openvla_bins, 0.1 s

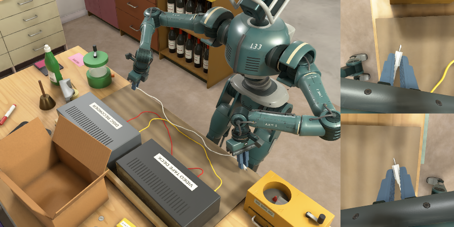R -170 -132 1721, -25 58 77, 53 -59 61, 11. L 281 196 1368, 15 88 46, -89 32 -32, 11. Base. Camera 1133, -2 -74 -68

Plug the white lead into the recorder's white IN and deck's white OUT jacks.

130 134 115 128 118 119 0 122 126 122 128 139 138 1 128 128 128
